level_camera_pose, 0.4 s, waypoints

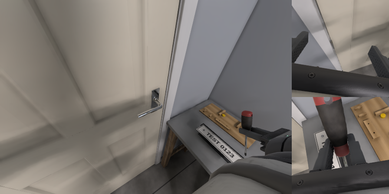R 406 388 240, -27 55 79, 95 0 33, 27. L -480 39 -115, -23 54 81, 96 28 8, 110. Base. Head -26 41. Camera 1365, 0 66 75, 100 0 0
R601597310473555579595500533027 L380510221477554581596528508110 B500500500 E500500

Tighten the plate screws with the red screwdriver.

R605616320480590540590500544000 E501500
